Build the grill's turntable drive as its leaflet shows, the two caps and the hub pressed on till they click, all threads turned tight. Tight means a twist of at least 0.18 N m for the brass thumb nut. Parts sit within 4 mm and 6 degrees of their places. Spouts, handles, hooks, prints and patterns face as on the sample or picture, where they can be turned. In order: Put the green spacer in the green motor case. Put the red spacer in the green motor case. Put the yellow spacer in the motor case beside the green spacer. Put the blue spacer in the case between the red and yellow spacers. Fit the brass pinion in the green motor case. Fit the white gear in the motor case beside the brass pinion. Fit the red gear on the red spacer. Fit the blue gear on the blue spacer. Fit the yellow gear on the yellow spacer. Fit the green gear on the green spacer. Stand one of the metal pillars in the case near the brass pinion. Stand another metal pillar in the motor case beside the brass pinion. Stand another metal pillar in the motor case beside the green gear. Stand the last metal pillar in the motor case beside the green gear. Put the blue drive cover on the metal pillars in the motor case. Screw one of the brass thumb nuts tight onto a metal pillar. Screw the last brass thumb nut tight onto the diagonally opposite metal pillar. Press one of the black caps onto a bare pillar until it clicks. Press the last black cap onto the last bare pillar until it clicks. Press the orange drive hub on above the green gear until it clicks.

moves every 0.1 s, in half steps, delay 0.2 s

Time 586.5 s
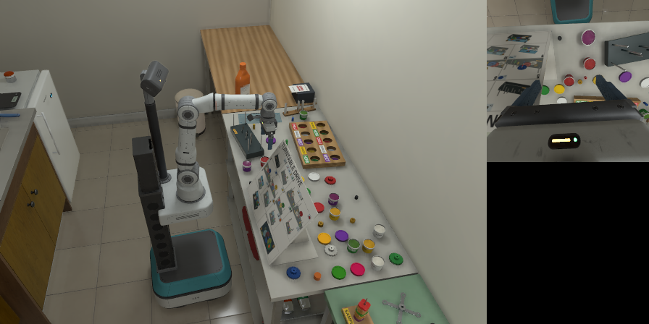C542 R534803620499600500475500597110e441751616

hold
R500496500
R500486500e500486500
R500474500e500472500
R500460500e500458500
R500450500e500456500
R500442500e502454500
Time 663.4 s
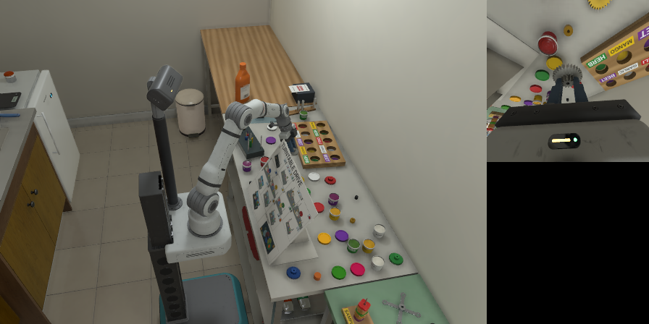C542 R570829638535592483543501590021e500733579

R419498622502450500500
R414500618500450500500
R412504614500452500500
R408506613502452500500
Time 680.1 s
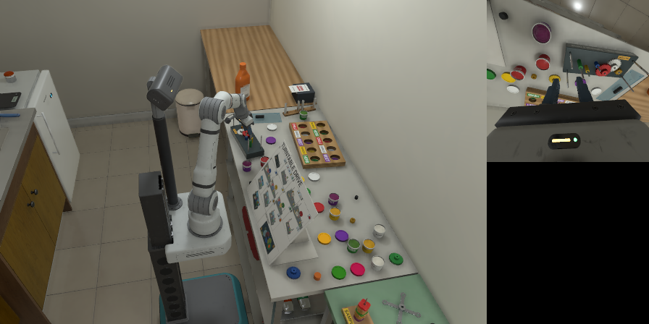C542 R513817655524596517442499582033e473720568

R517482360500484498500
R517484360500482498500
R517486358500482498500
R515488360500484498500
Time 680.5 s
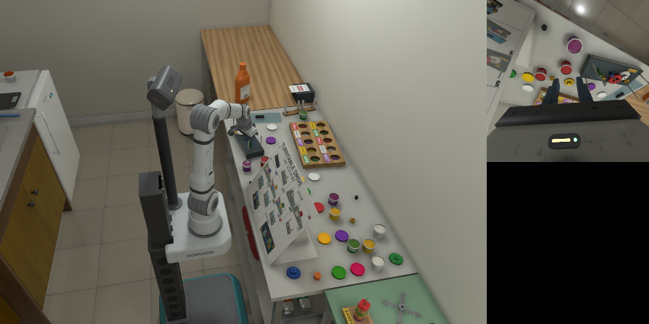C542 R516813627522595521433500574033e468713544

R515488358500484498500
R515490358500484498500
R515492358498484498500
R513494358498484498500
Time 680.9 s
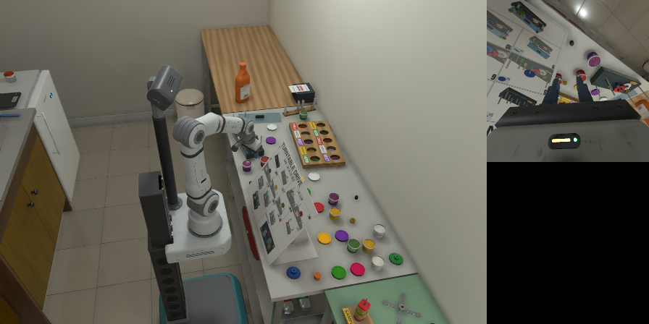C542 R518810599520595524424499566033e456712522

R511496360498484498500
R512498364500484498500
R512500368500484498500
R512502370498486500500
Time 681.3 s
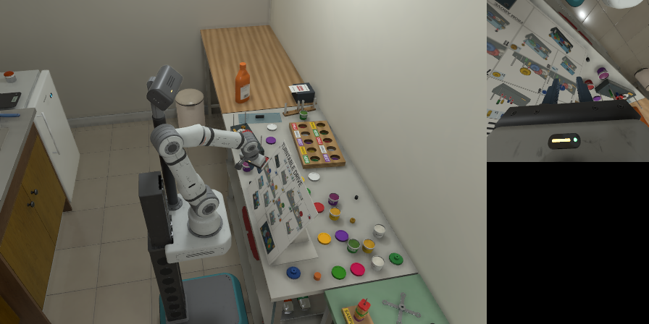C542 R520809571518595527417500557033e436716514

R512502368498486500500
R514506366498484500500
R516510364500484498500
R518516362498484498500
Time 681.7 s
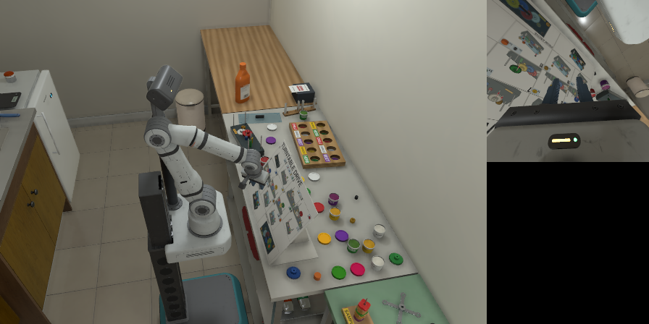C542 R522809545516594530412500548033e427718528

R519520360498484500500
R523528359498482500500
R529534359500482500500
R538544364500484500500
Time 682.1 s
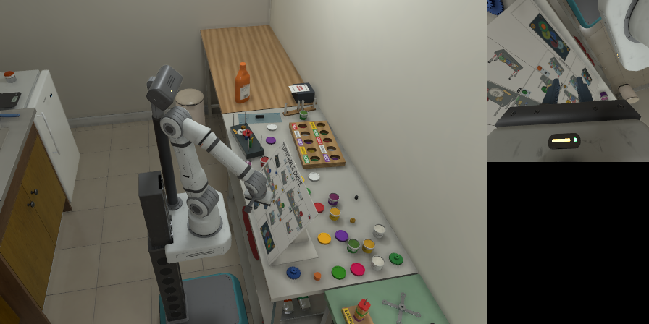C542 R525812519513594532407500537033e442714539

R542554370500484500500
R554566383500484500500
R562576392500484500500
R576586411500482500500
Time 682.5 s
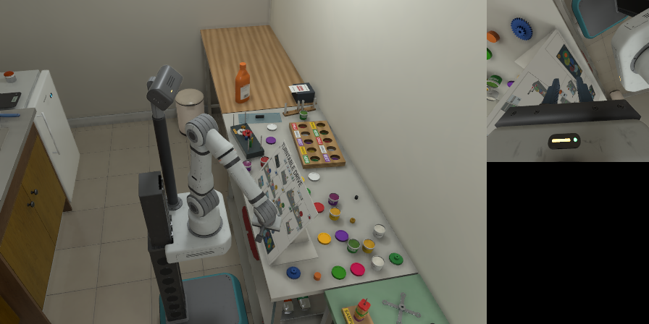C542 R532822493509593535403500526033e467712525

R584592428500482500500
R590594454500484500500
R590588472500486500500
R573570487500490498500
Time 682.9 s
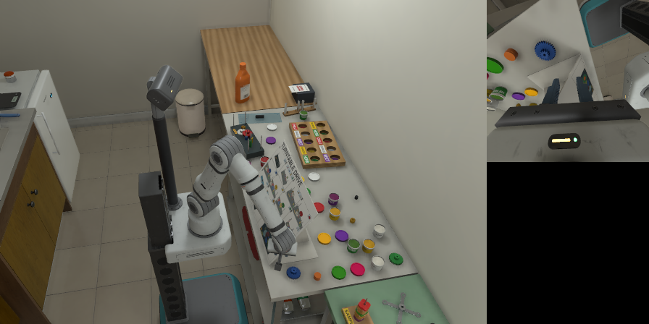C542 R547838477505593537401499514033e490719504

R550546495500492498500
R526524500
hold
R504504500
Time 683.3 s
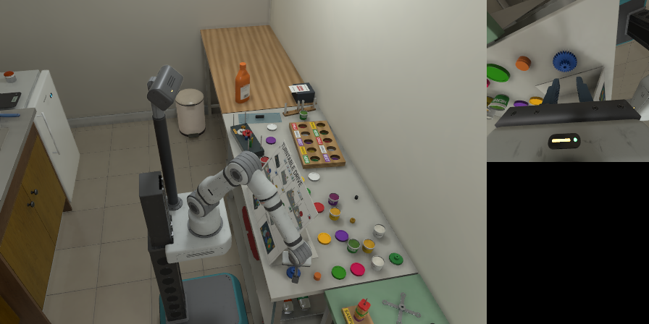C542 R559850475502593537400500507033e506729494

hold
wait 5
R500512502
R500526502
R500542504
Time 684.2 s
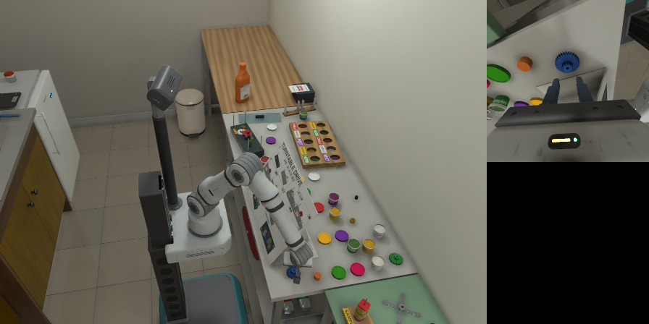C542 R560851475503593537400500507033e507730494

R500550502
R498548502
R500536500
R500520500
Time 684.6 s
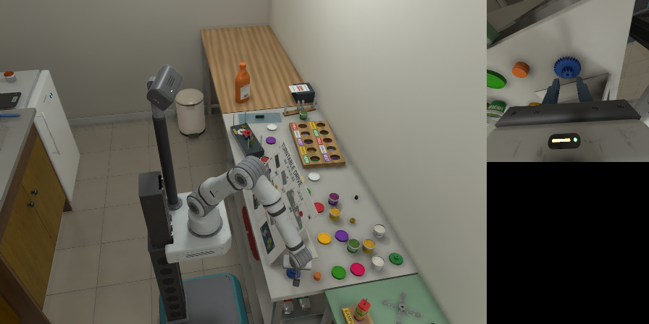C542 R560859475503593537400500507033e511733491

hold
hold
R500500500500500500484
hold
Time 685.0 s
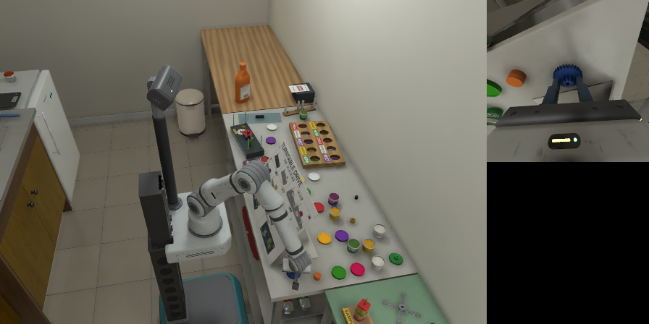C542 R560864475503593537400500507033e513736489

hold
hold
hold
hold
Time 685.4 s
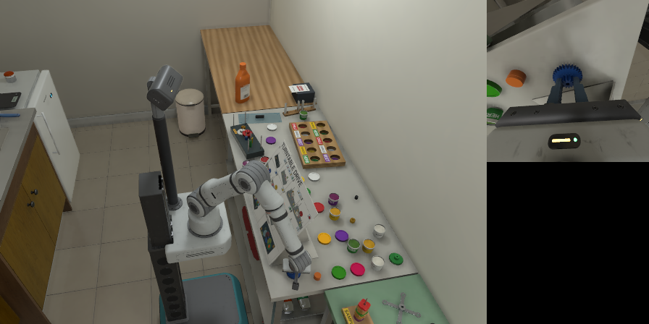C542 R560864475503593537400500507021e513736489

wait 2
R496482496500502500500
R489462493500504500500
R475426486500508500500
R460398484500512500500
R449378489500516500500
R438374506500516500500
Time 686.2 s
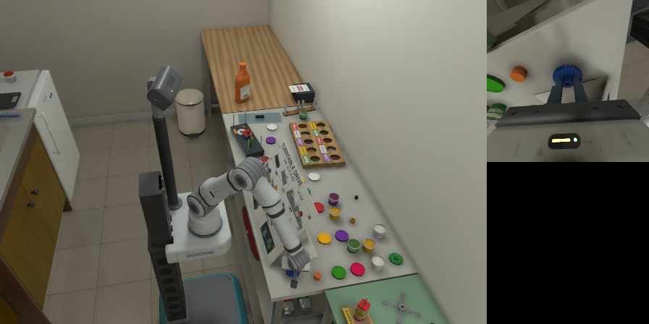C542 R558857474504593537400500510021e508732491

R435380534500516502500
R433390562502516502500
R440410592502518502500
R446428613502518500500
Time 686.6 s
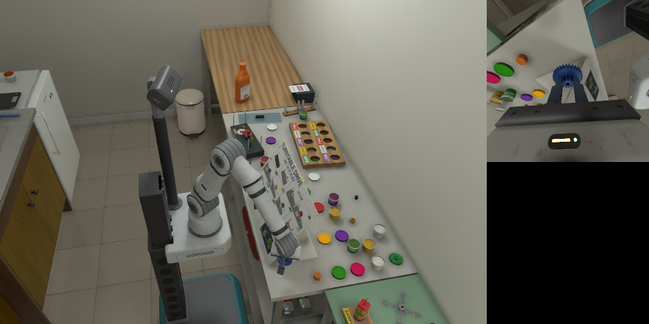C542 R547832475508593536402501521021e489719504

R453446629502516500500
R460456636502516500500
R469466641502518500500
R473474643502518500500
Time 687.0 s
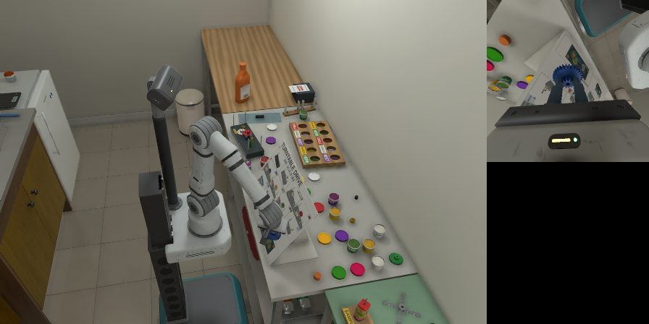C542 R536817495513593535405501533021e467712525

R477480645502516500500
R479482646502516500500
R483484644504516500500
R485488642504518500500
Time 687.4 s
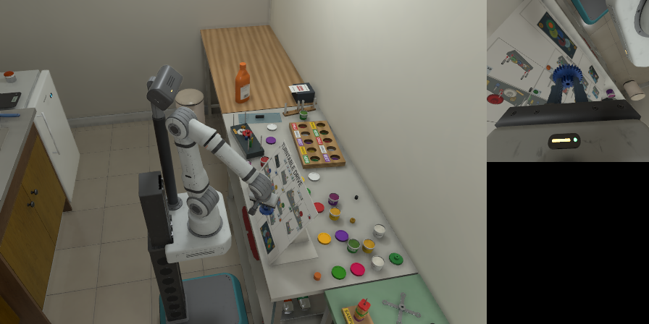C542 R530811523517593533410501544021e444713537

R487490640504516500500
R489492640504516500500
R491492639504516502500
R491494641502516502500
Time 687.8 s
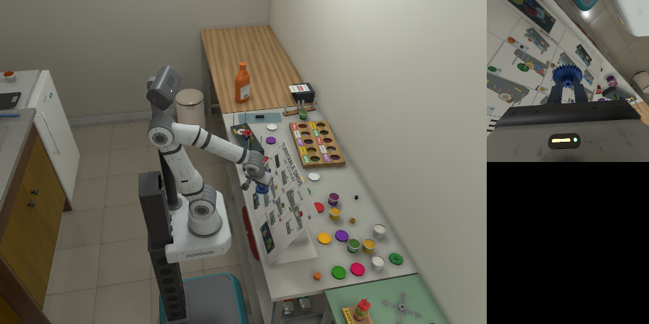C542 R526809551521593530416501554021e429717528

R491496645502516502500
R490498650502516500500
R488500652504516500500
R488502654504516500500
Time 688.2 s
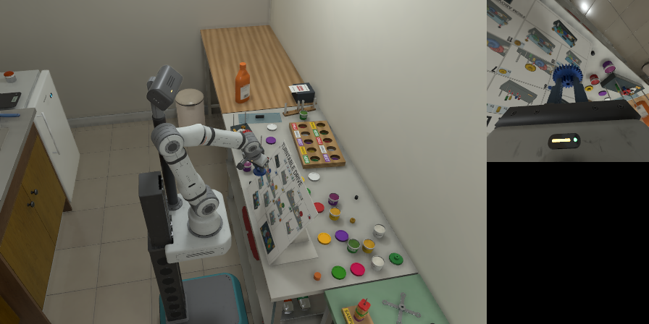C542 R524808578524593528423501564021e439715515

R488506654502518502500
R488508654502518502500
R488510652502516500500
R488512652502516500500
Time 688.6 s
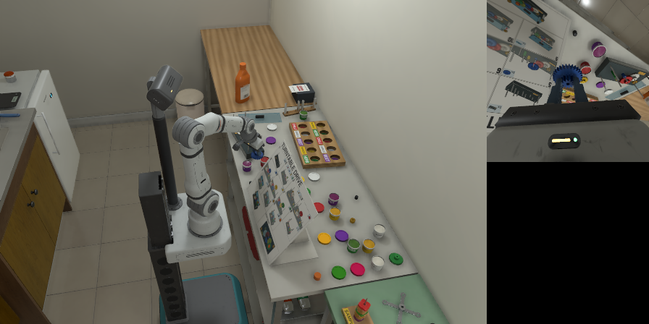C542 R522808607527593525431501573021e458712524

R486516650502516500500
R484522652502516500500
R481528648502516500500
R479534646502518502500
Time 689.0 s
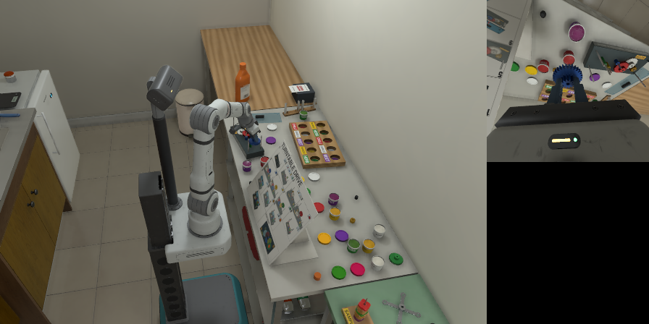C542 R520810636530593522441501580021e469713547

R477544643502518502500
R475554639500516500500
R473564627500516500500
R474574615502516500500
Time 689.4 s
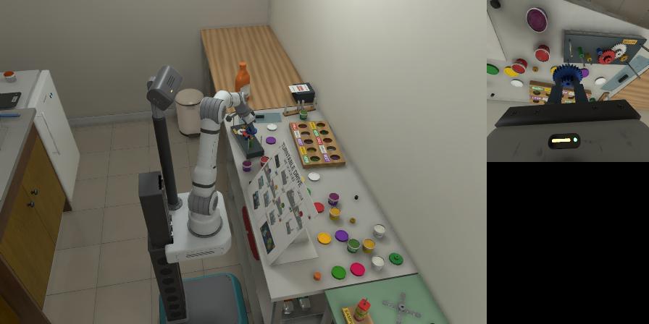C542 R516816664532593518451500587021e474722572

R480568586502512500500
R487554555502508500500
R492532527
R497514510
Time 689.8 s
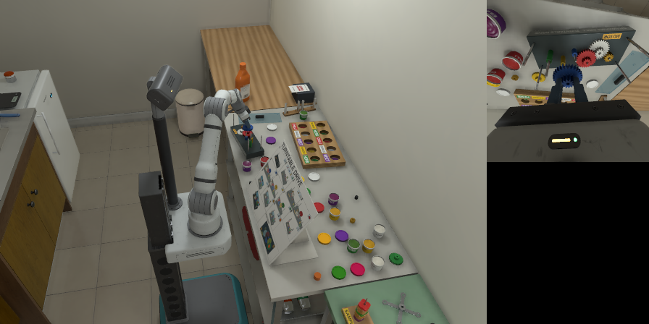C542 R512829687534593514461500592021e475736594

R498504504500500500500
hold
hold
hold
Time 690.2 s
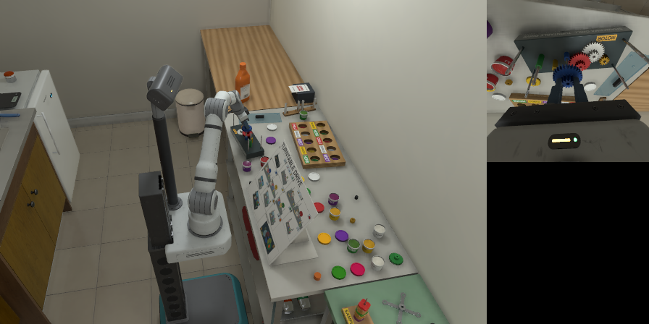C542 R511833690535593514462500593021e475740598

R500500500
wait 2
R500502500
R498510500
R498520500
R498528500
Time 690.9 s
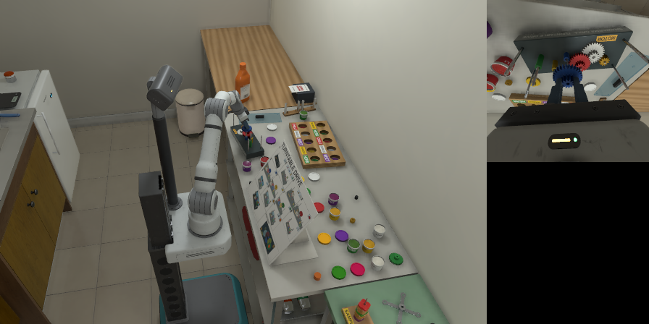C542 R511834690535593514462500593021e475740599

R498528500
R498522500
R500516500
R500514500
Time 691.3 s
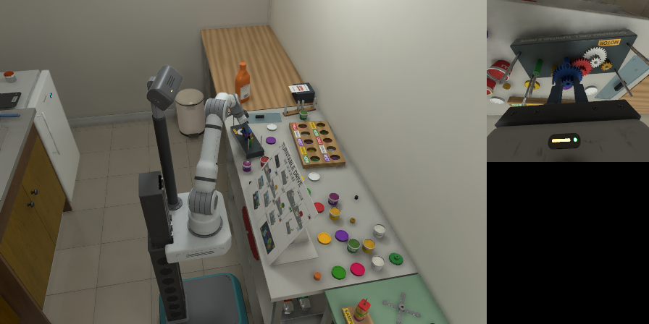C542 R511839690535593514462500593021e475742600

R500512500
hold
R500502502
hold
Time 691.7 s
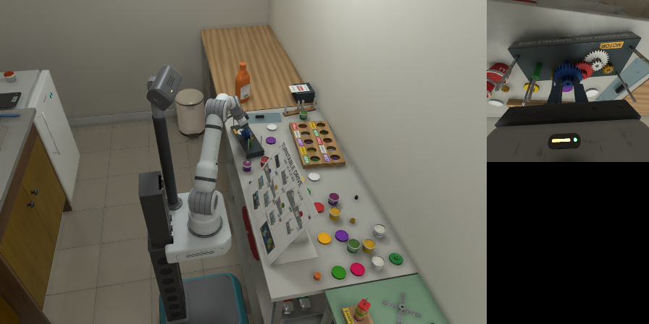C542 R511842690535593514462500593021e475743601

hold
R500508502
R500518502
R500524502
R500524502
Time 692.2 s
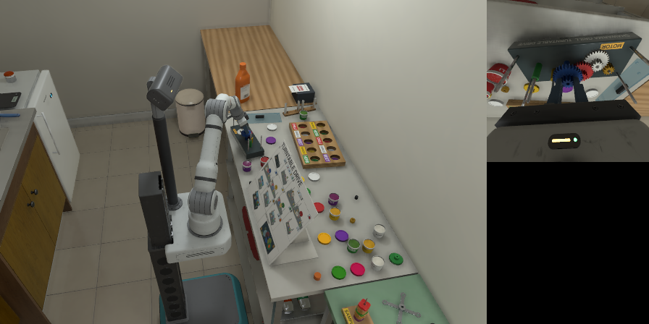C542 R511843690535593514463500593021e475743602

R500518502
R500514502
hold
hold
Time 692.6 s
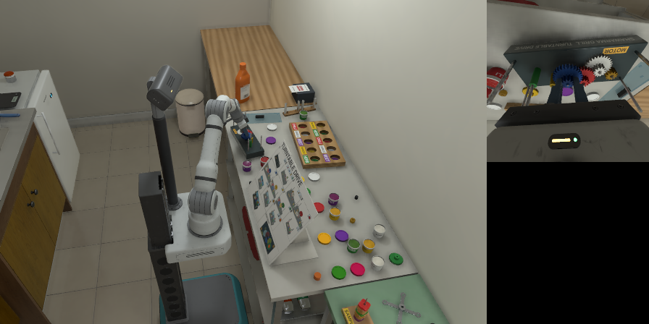C542 R511847690535593514462500593021e475745603

hold
R500502502500500500510
R500502502500500500509
hold
hold
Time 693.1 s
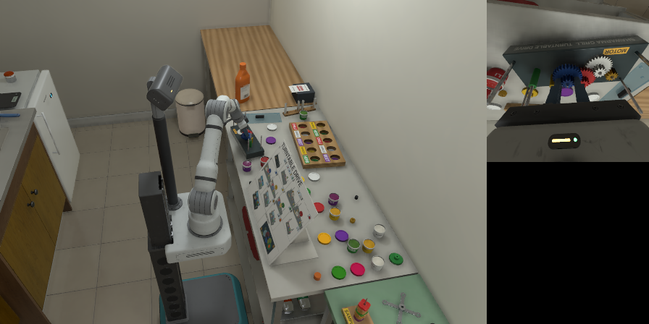C542 R511848690535593514462501593029e475745603

R500490498
R500478500
R508456499500500502500
R524436500499500506503
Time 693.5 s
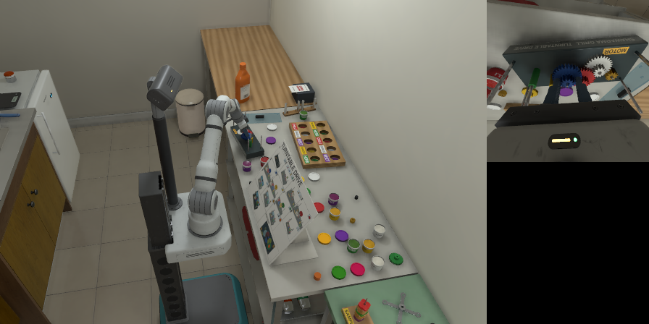C542 R511847691535593514462500593030e475745603

R548428496497500510500
R573438487493500515500
R590462478493500517500
R600488469491500517500
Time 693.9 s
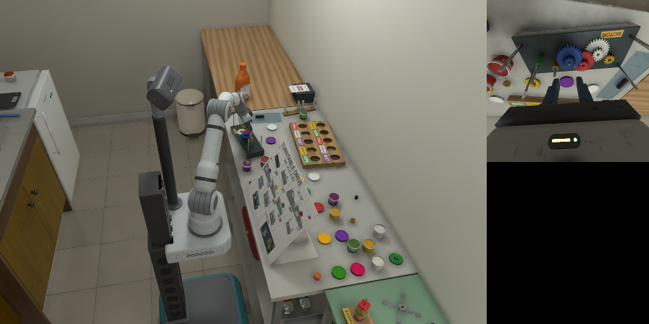C542 R517835690530595512462500593033e478742600

R601512459491500517500
R596530453491500517500
R588542450493500517500
R581554446493500517500
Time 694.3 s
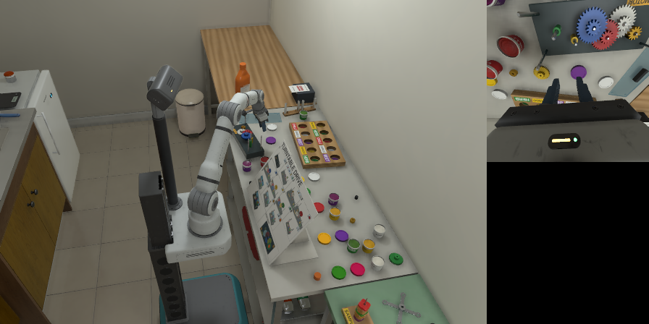C542 R536833683518598507462500593033e489744598

R572560447493500517500
R563566446493500517500
R546560454493500515500
R529544465
